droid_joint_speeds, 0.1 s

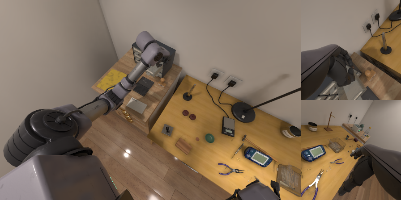R joints 10 6 118 -26 -98 48, 470 -380 959, 14 -2 -99, 55 -83 10, 96, tips 15 -12 123, 26 105 124, 5 106 125, -16 106 122, -40 102 103. L joints 27 25 106 25 -95 6, 565 392 1002, -2 0 -100, -100 2 2, 0, tips 15 -36 108, 22 -55 109, 5 -44 68, -12 -41 61, -27 -38 55. Torso joints 616. Base. Camera 199 49 1547, 27 34 -90, 78 -63 0

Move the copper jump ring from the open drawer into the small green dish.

[-0.01, 0.03, 0.01, 0.02, -0.01, 0.01, 0.00, 0.000, 0.000, 0.000, 0.000, 0.000, 0.000, 0.000, 0.000, 0.000, 0.000, 0.000, 0.000, 0.000, 0.000, 0.000, -0.02, -0.01, 0.02, -0.01, 0.00, 0.01, 1.00, 0.000, 0.000, 0.000, 0.000, 0.000, 0.000, 0.000, 0.000, 0.000, 0.000, 0.000, 0.000, 0.000, 0.000, 0.000, 0.000, -0.035, -0.237, -0.33]
